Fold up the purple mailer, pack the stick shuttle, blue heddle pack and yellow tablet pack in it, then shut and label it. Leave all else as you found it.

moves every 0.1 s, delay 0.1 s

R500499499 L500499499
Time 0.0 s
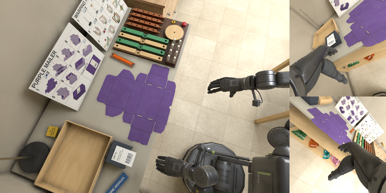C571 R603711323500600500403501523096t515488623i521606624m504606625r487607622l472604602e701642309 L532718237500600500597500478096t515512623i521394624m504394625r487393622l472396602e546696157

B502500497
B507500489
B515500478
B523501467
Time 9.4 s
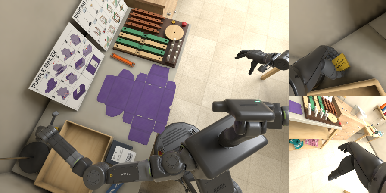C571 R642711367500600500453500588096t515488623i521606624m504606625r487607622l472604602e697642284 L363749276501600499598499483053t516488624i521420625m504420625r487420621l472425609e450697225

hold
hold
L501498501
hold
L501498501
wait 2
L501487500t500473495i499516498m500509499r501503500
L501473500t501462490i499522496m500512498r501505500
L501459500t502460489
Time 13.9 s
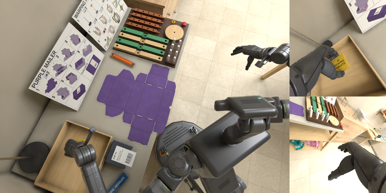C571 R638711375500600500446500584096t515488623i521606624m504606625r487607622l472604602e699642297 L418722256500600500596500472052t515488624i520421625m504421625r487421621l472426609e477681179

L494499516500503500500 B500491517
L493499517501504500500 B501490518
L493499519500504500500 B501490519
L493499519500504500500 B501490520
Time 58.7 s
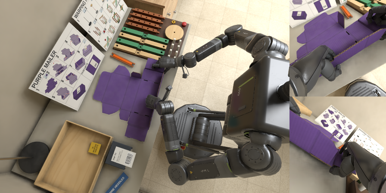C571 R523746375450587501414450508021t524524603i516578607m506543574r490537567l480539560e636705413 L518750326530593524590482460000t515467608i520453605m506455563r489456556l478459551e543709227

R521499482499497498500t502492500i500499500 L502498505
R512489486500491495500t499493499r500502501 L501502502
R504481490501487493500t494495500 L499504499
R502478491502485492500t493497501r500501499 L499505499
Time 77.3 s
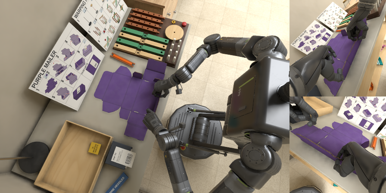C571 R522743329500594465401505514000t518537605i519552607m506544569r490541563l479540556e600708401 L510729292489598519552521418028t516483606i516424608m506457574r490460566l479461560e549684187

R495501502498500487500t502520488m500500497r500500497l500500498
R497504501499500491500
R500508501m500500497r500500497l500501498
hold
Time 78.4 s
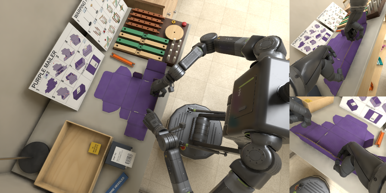C571 R521743329511592463402517513000t518536605i520551605m506545563r490544557l478542551e595706400 L510729292489598519552521418028t516483606i516424608m506457574r490460566l479461560e549684187

hold
hold
hold
L496504501499502501500
L493511502499503501500
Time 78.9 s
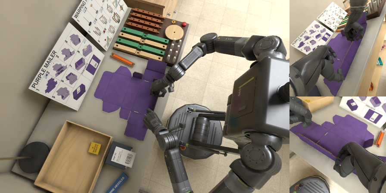C571 R521743329511592463402517513000t518536605i520551605m506545563r489544557l478542551e595706400 L510730292489598519552521417028t516483606i516424608m506457574r490460566l479461560e549685188

L495518502
L498524501
Ri503484491r500500499 L500527500
L499526500
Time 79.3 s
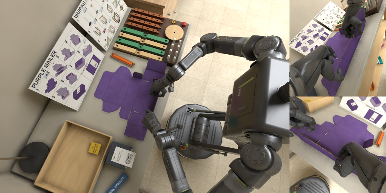C571 R521743329511592463402517513000t518536605i520551605m506545563r489544557l478542551e595706400 L508738293489598518550521416028t516483606i516424608m506457574r490460566l479461560e550688189

L493515502500500500500
L486504504
L480497507500502500500
L478497510500504500500
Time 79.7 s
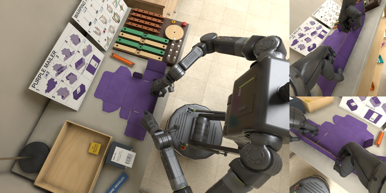C571 R521743329511592463402517514000t518536605i520551606m506545563r489544557l478542551e595706400 L505744293489598518550521416028t516483606i516424608m506457574r490460566l479461560e548690192

L479497517500505500500
L482497523500505500500
L489497528500504500500e482501524
R502507500 L496497531500504500500t499499500
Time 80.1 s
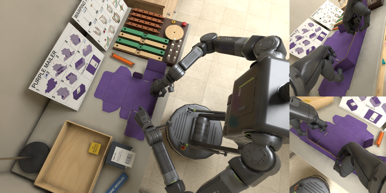C571 R521743329511592463402517514000t518536605i520551606m506545563r489544557l478542551e595706400 L497743301491598519544521412028t517483607i516424608m506457574r490460566l479461560e540689201

L505498530500505500500
L512500527500504500500
L518500521500502500500
L521500516
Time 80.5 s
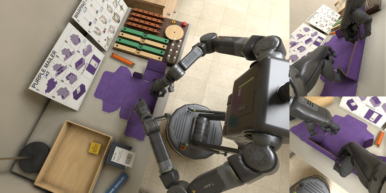C571 R521743329511592463402517514000t518536605i520551606m506545563r489544557l478542551e595706400 L499743313492598519538521410027t515482607i516424608m506457574r490460566l479461560e537693209

L521501510
L519498505
L505480502
R501505501t502522487i503486491 L488462498501501500500t503502500i500499500
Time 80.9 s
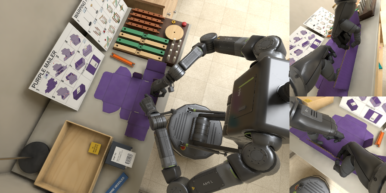C571 R521743329511592463402517513000t518535605i520550606m506545563r489544556l478542551e595706400 L507742317492598519538521410026t513481606i516424608m506457574r490460566l479461560e538694210

R501496501 L475462484503503501500t503503500
R500486501 L469474472504505501500
R499482502t502522485i503485488 L462486471506507502500t500501500
R499484503 L456494478507507502500
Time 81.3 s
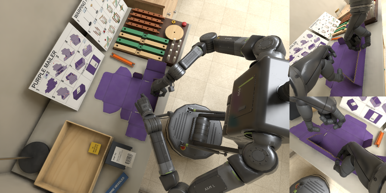C571 R521740330512592464402518513000t518536606i519551608m506545563r489544556l478542551e594704400 L496728309492597524532526409029t517484607i516423608m506457574r490460566l479461560e536684203

R499488504 L454502486507507502500
R498488506 L452507492507507502500
R498488506 L453512494507507502500
R499489505 L456517495506507503500
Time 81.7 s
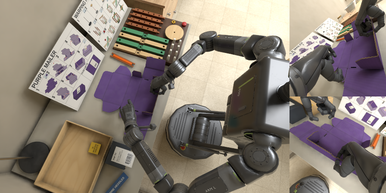C571 R520735331512593464402518513000t518536606i520551608m506545563r489544556l478542551e593702402 L476730304493593535522536409029t516484607i516423608m506457574r490460566l479461560e534688210

R499489505 L464529495504504502500
R499489504 L474539496
R500492502 L487538499500500501500
L497529501
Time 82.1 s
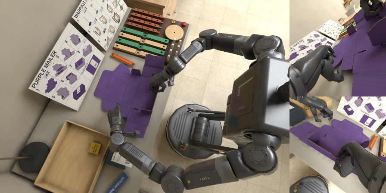C571 R519730333512592464402518513000t518536606i520551608m506545563r489544556l478542551e592701402 L461743302494591541517541410029t516484607i516423608m506457574r490460566l479461560e532695226

L501516500
R501499500 L501505500
hold
hold
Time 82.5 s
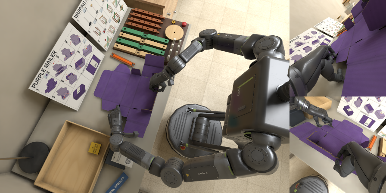C571 R519730333512593464402518513000t518536606i520551608m506545563r489544556l478542551e592700402 L461749303493591540516541410029t516484607i516423608m506457574r490460566l479461560e532697228

hold
hold
R502499500
hold
R502499501
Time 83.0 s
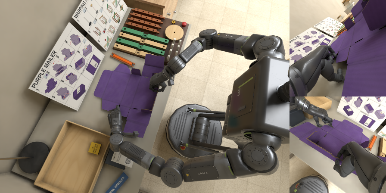C571 R519730333512592464402518513000t518536606i520551608m506545563r489544556l478542551e592701403 L461750303493591540516541410029t516484607i516423608m506457574r490460566l479461560e532697228

hold
hold
hold
L505499508
L508499517
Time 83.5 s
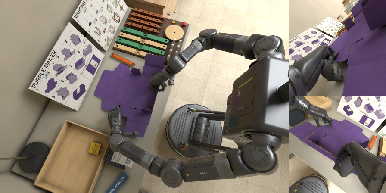C571 R519730333512592464402518513000t518536606i520551608m506545563r489544556l478542551e592701403 L461750303493591540517541410029t516484607i516423608m506457574r490460566l479461560e532697228

L510499522
R501500500 L510498520e499500504
R501508500 L507496513
R501517500 L502494504
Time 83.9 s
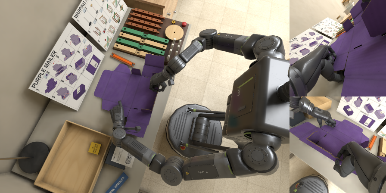C571 R519731333512592464402518513000t518536606i520551608m506545563r489544556l478542551e593701403 L465749311493591540516540410029t516484607i516423608m506457574r490460566l479461560e532697230

R501522499 L501492500
R501522499 L501491500
R501522499 L501491501
R501520500 L502490503499501500500t500499500
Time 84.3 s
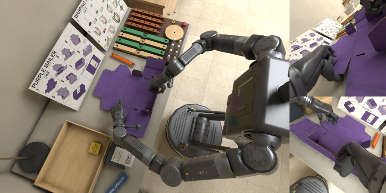C571 R519740333512592464403518514000t518536606i520551608m506546563r489544556l478542551e596705401 L465747312493591540516541410029t516484607i516423608m506457574r490460566l479461560e532696228

R501513500 L503492507494503499500
L504495512489505499500
R502507501t502521486i503485490m500500501 L505494518488504499500
L506492523490501499500
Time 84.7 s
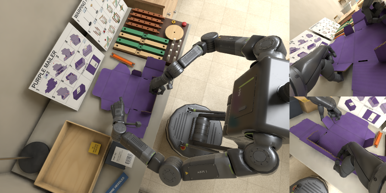C571 R519743333511593464402517513000t518536605i520551606m507545561r489544556l478542551e596705401 L466744315496595531512531406029t515483607i516423608m506457574r490460566l479461560e528691233

L507494525493500499500
L508499525494500499500
L508506523495500499500t501500499
L507510521496500500500e498497519
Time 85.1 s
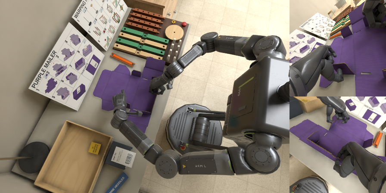C571 R519743333511592463402517513000t518536605i520551606m506546562r489544556l478542551e596705401 L469743325497598520512521403029t515483607i516423608m506457574r490460566l479461560e526688241

L506514517497500500500
L504513512
L502499504
L499481496
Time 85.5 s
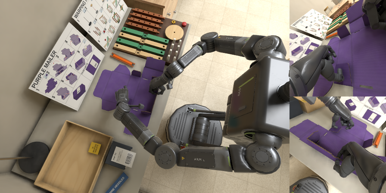C571 R519743333511592463402517513000t518536605i520551606m507546562r489544556l478542551e596705401 L471749331498599517512517402028t516483607i516423608m506457574r490460566l479461560e526688246

L497470489
L497468484501499500500
L499469480502496501500
L502473476502492501500
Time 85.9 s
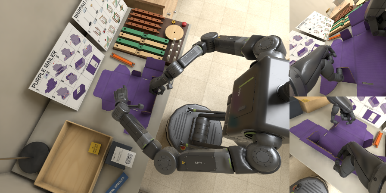C571 R519743333511592463402517513000t518536605i520551606m507546562r489544556l478542551e596705401 L470736326497598518514518403028t516483607i516423608m506457574r490460566l479461560e524684235

L507479471504488502500t500501500e505489450
L511485469505484503500
L515490467506482504500
L517493468506483503500
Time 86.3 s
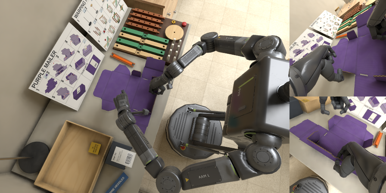C571 R519743333511592463402517513000t518536605i520551606m507546562r489544556l478542551e596705401 L473728314489597522532524408029t516484607i516423608m506457574r490460566l479461560e528679214

L519495468506483503500
L518495469506482503500
L519496469506482503500
L520498470506482504500
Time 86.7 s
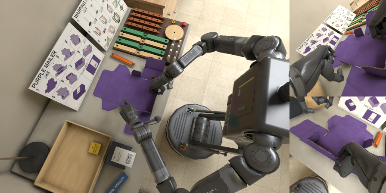C571 R519743333511592463402517513000t518536605i520551606m507546562r489544556l478542551e596705401 L480726300477594526552534422029t516484607i516423608m506457574r490460566l479461560e540683197

L523502472506482504500
L524505474505482504500
L525507476505482504500
L525509477505483504500
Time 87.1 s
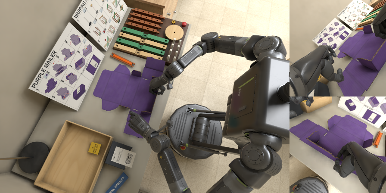C571 R519743333511592463402517513000t518536605i520551606m507546562r489544556l478542551e596705401 L490727288465590526568544441029t516484607i516423608m506457574r490460566l479461560e556692187

L526513480505486503500
R502505501 L523518483503489502500
R502497501e498495503 L516527489501494501500
R502486501 L509534495
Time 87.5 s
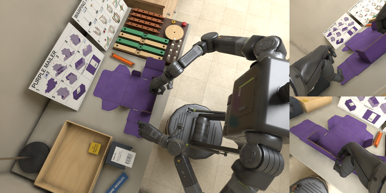C571 R519743333511592464402517513000t518536605i519551607m507546562r489544556l478542551e596705401 L501733279456586525576550458029t516484607i516423608m506457574r490460566l479461560e569698183

R500477501t502522485 L503536499
R500475501 L500533501
R500484501 L499520501
hold
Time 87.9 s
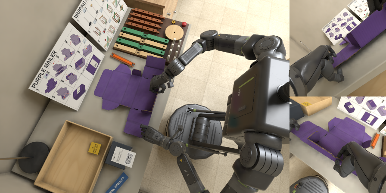C571 R519734333511592464402517513000t518536606i519551608m506546563r489544556l478542551e593702402 L502748278456587524576550458029t516484607i516423608m506457574r490460566l479461560e574704186

hold
hold
L492500503e492500503
L484499506t499500500
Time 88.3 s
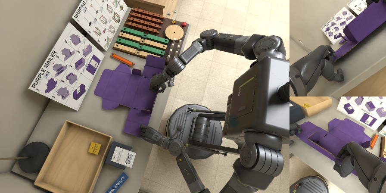C571 R519734333512592464402517513000t518536606i519551608m506546563r489544556l478542551e593702402 L500748279456587524576550458029t516484607i516423608m506457574r490460566l479461560e573704186

L481499507
L482500507500501500500
L483500507
R501500500 L484497506
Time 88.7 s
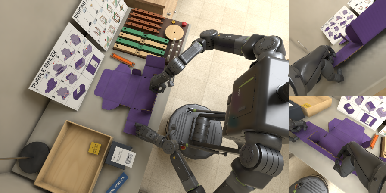C571 R519734333512592464402518513000t518536606i519551608m506546563r489544556l478542551e593702402 L492748282456587524576550457029t515484607i516423608m506457574r490460566l479461560e568705190

R501509500 L489486503
R501519500 L496473500t501500500
R501524501 L500463498
R501523501 L501458500500502500500e485476489
